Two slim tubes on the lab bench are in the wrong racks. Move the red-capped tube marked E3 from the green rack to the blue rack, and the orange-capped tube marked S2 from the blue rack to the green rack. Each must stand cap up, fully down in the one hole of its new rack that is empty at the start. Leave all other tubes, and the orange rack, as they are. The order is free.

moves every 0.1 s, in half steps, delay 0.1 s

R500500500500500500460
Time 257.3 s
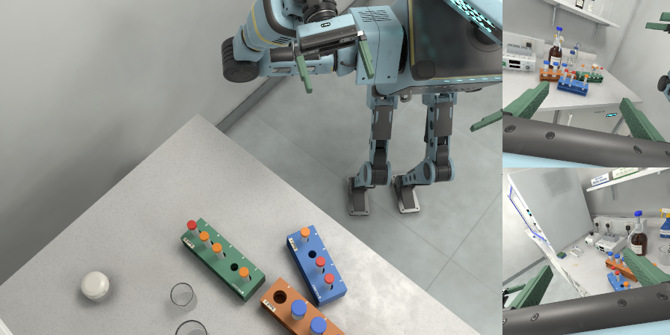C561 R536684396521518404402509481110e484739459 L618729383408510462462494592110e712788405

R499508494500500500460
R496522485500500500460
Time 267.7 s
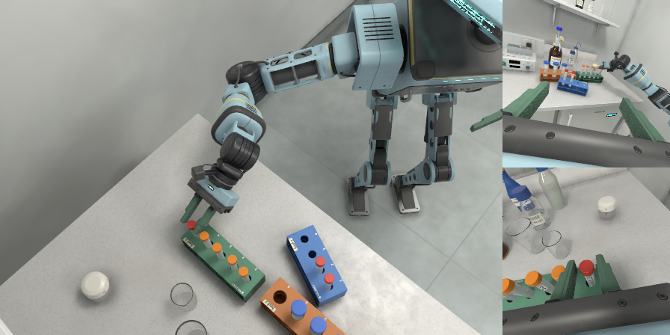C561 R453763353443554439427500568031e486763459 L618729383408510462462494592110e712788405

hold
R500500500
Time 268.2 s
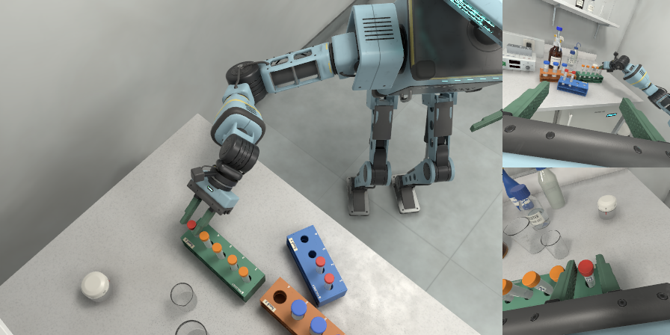C561 R453763353443554439427500568027e486763459 L618729383408510462462494592110e712788405

hold
R500498500
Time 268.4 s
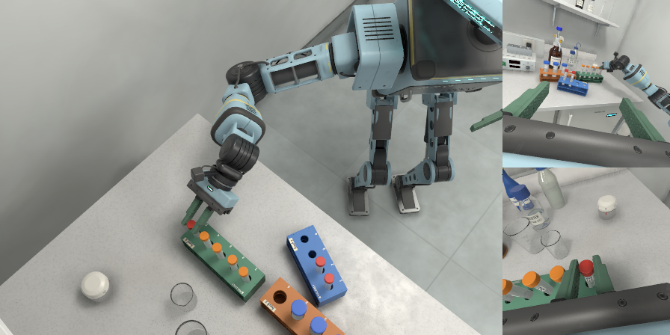C561 R453763353443554439427500568021e486763459 L618729383408510462462494592110e712788405

R500482500500500500495
R500460500
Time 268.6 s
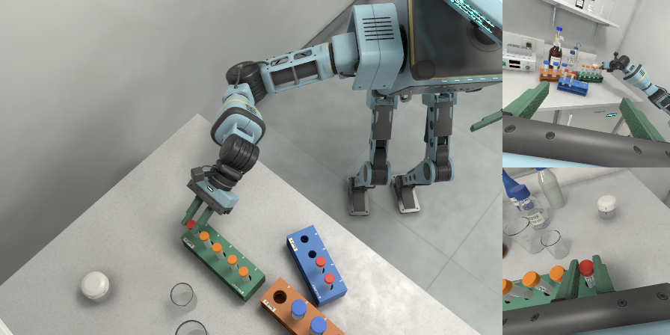C561 R453763353443554439427500568021e486763459 L618729383408510462462494592110e712788405

R500440500
R500426500
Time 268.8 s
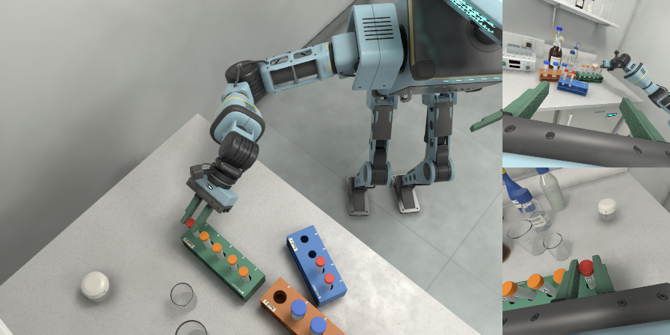C561 R453759353443554439427500568021e486761458 L618729383408510462462494592110e712788405

R501412498502498501500
R507404497502496501500
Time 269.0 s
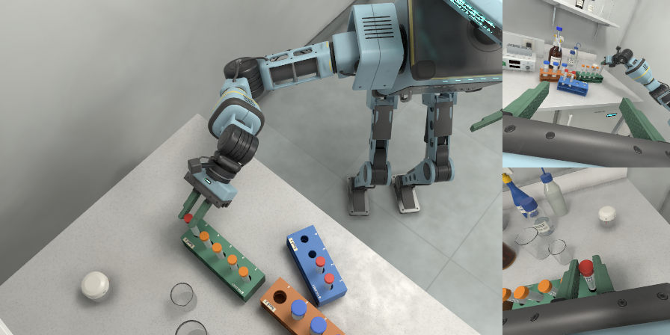C561 R453753353443554439427500568021e485755457 L618729383408510462462494592110e712788405

R526404494500488500500
R547414488499482502500
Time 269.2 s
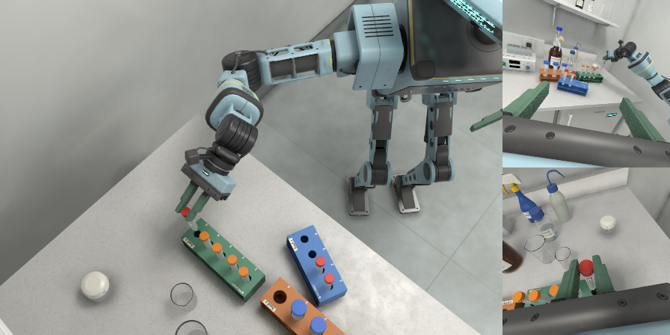C561 R453743353443554438426499568021e484746456 L618729383408510462462494592110e712788405

R574442483499478502500
R597470479499476502500
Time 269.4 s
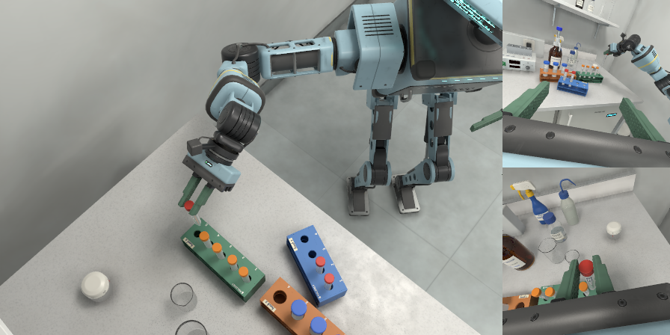C561 R458731352447554434422499562021e484739456 L618729383408510462462494592110e712788405

R608488476499476502500
R609498478499476502500
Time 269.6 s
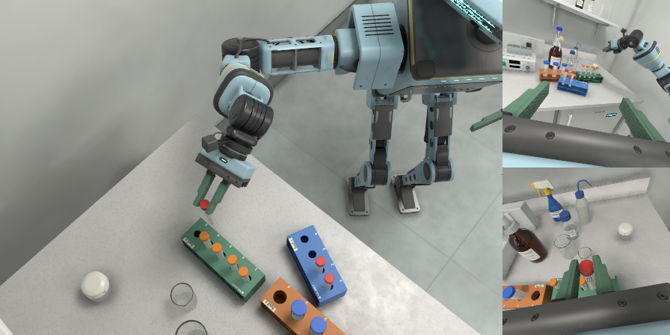C561 R466728350452554431418499557021e484735456 L618729383408510462462494592110e712788405

R608502479501476503500
R608504479501476503500
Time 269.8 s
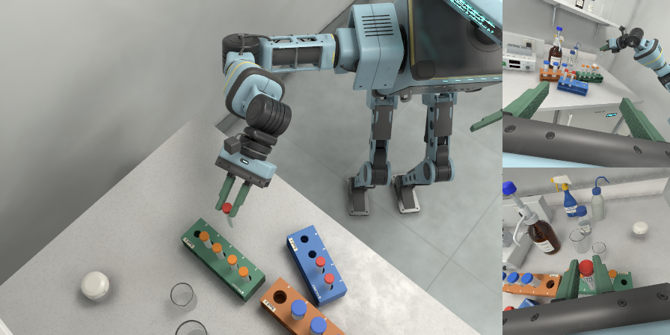C561 R481727347459553426412498547021e485731455 L618729383408510462462494592110e712788405

R611502479499476502500
R609504478499476502500e513458480
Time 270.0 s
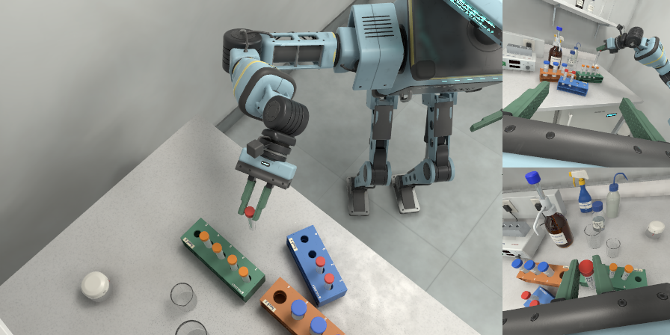C561 R493727345465552422408497539021e486726455 L618729383408510462462494592110e712788405

R606504480499478502500e516454480
R594508482499482502500e519452479
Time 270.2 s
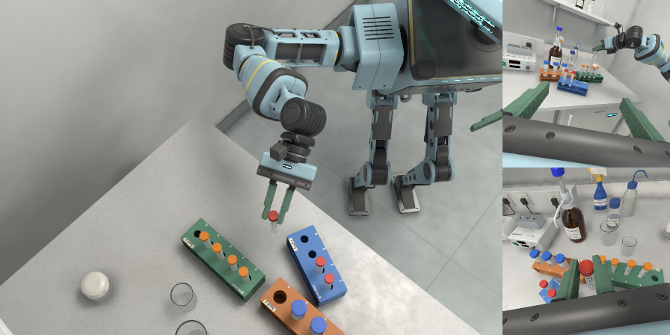C561 R505727342471552419405496531021e487721453 L618729383408510462462494592110e712788405

R572508486500488500500e516464480
R547508491e514474483
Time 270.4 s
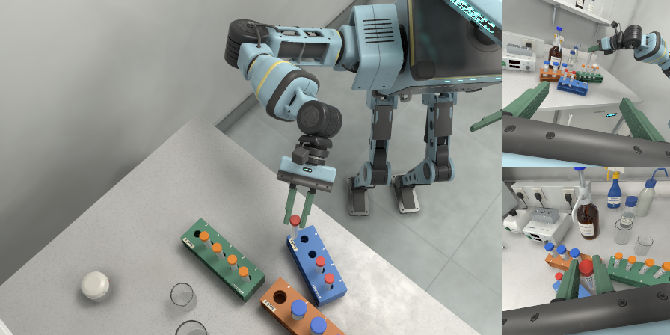C561 R516728340476551417403495525021e489715450 L618729383408510462462494592110e712788405

R522504496
hold
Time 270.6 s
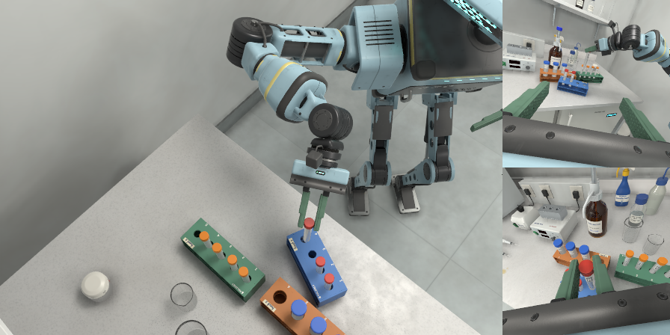C561 R522729339478552417403495522021e491712448 L619729383408510462462494592110e712788405

hold
hold
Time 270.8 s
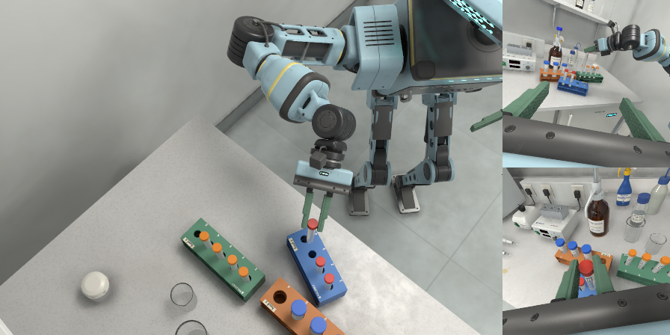C561 R523729339479552417403495522021e491711448 L619729383408510462462494592110e712788404

hold
R506516499
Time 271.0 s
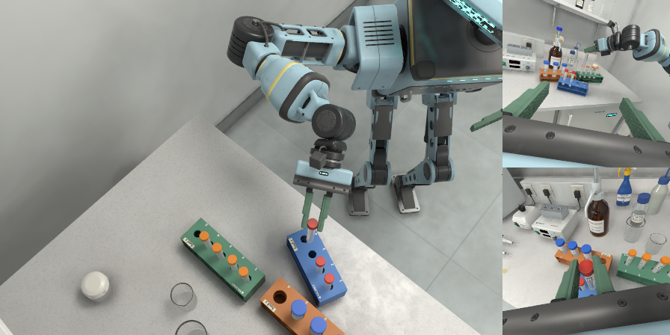C561 R523729339479552417403496522021e491712448 L618729383408510462462494592110e712788404

R514536497
R517560497
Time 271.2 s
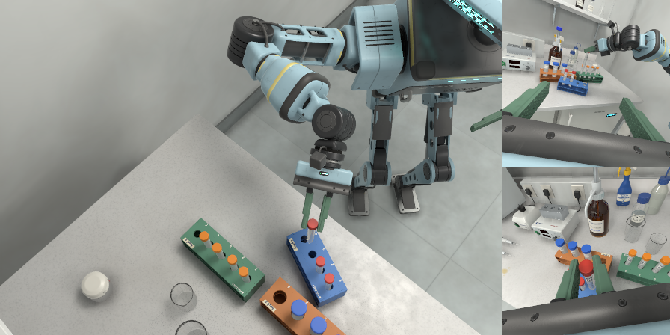C561 R523731339479552417403496522021e491712448 L618729383408510462462494592110e712788404

R514574497
R507570500
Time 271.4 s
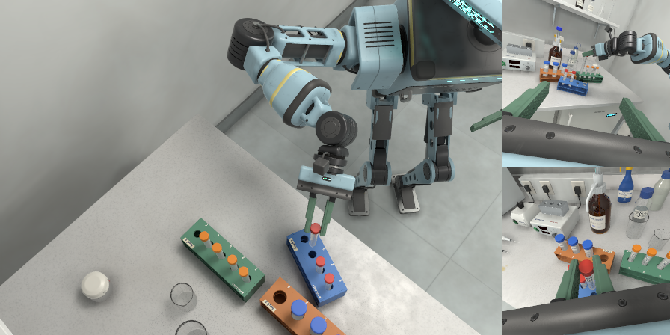C561 R524735339478552417403495522021e491713446 L618729383408510462462494592110e712788404

R503560502
R502550501
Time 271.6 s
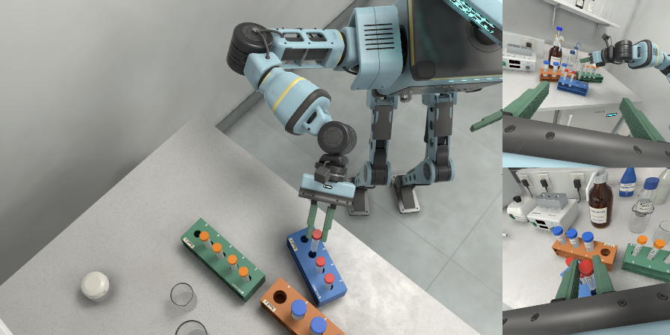C561 R526745338478552417403495522021e491715445 L618729383408510462462494592110e712788404

R500544500
R500544500
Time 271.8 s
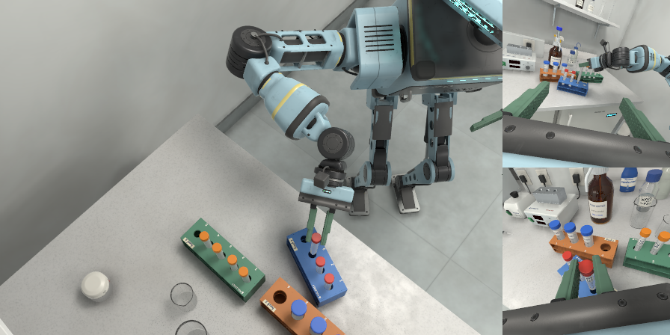C561 R526751338479552417403495522021e490717445 L618729383408510462462494592110e712788404

R499548502
R499544502
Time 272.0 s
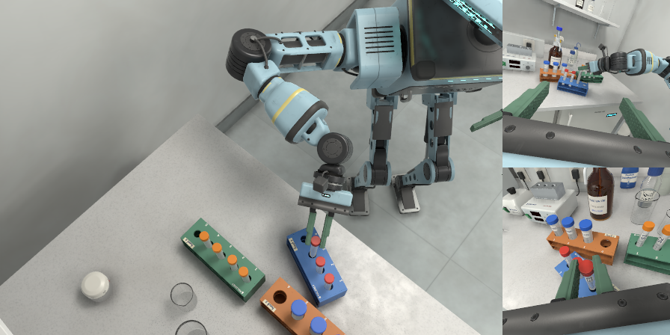C561 R526756338479552417403495522021e490719444 L618729383408510462462494592110e712788404

R500536500
R500520500
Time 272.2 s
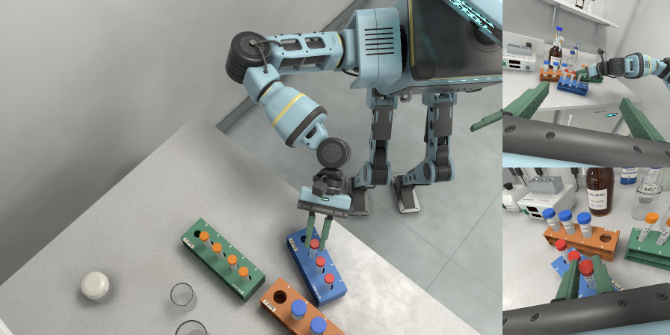C561 R526761338479552417403495522021e489721443 L618729383408510462462494592110e712788404

hold
hold
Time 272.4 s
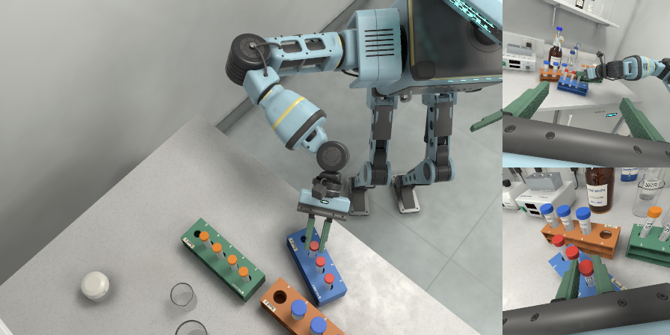C561 R526763338479552417403495522021e489721443 L618729383408510462462494592110e712788404

hold
R500500500499500502510
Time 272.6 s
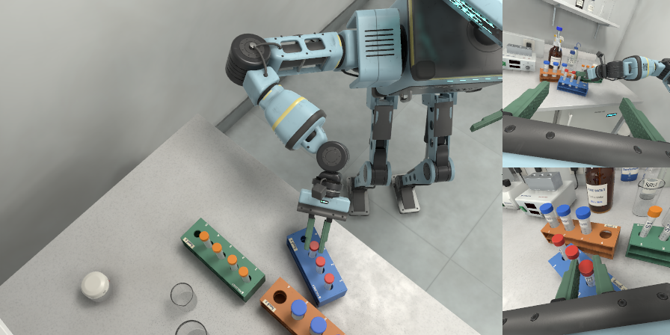C561 R526763338479552417403495522021e489721443 L618729383408510462462494592110e712788404

R500500500499500502505
hold
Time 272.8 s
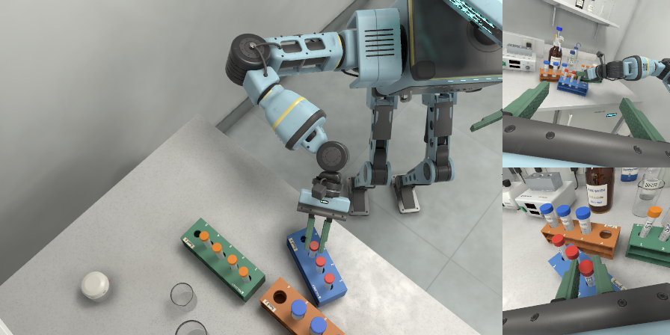C561 R526763338478551417403495522026e489721443 L618729383408510462462494592110e712788404

hold
R500490500
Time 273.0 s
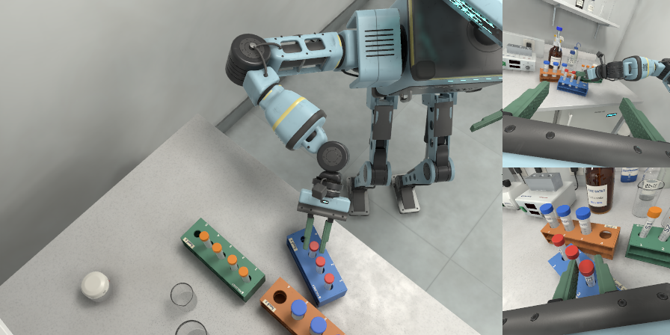C561 R526763338478551417403495522026e489721443 L618729383408510462462494592110e712788404

R500476500
R502454504
